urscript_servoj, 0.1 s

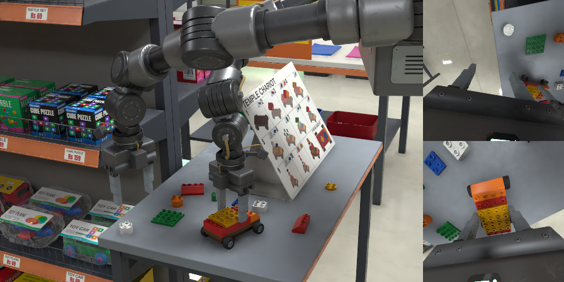R joints 69 -5 -113 77 -65 -16 124, 424 14 64, 1 0 -100, -75 66 -1, 63. L joints 83 -5 -127 40 -60 22 -77, 638 100 150, 0 0 -100, -65 -76 0, 74. Torso joints 885. Base. Camera 268 1327 788, 14 -92 -38, -99 -13 -4
servoj([1.2097, -0.0910, -1.9668, 1.3439, -1.1397, -0.2771, 2.1675]) # right
rq_move(109) # right
servoj([1.4493, -0.0927, -2.2191, 0.6959, -1.0390, 0.3866, -1.3409]) # left
rq_move(82) # left
set_torso([0.885])
set_base([0.000, 0.000, 0.0000])

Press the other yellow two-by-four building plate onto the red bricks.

servoj([1.1955, -0.0946, -1.9793, 1.3193, -1.1248, -0.2745, 2.1490]) # right
rq_move(133) # right
servoj([1.4475, -0.1009, -2.2286, 0.6756, -1.0397, 0.4029, -1.3480]) # left
set_torso([0.884])
set_base([0.000, 0.000, 0.0006])
